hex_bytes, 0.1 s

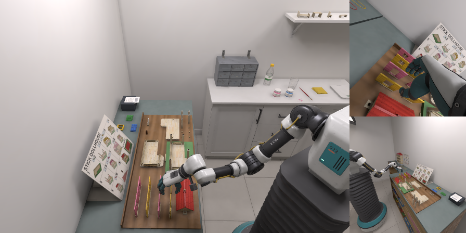R -21 969 606, -6 100 0, -100 -6 -5, 49, tips 15 16 125, 21 80 125, 4 80 125, -13 81 122, -28 77 109. Base. Camera 1119, 0 63 77, 100 0 0

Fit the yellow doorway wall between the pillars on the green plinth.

8557F184F7EC7F382CB1180081E8008007D07FE8007D18018007D18017FF81E7FD800800800
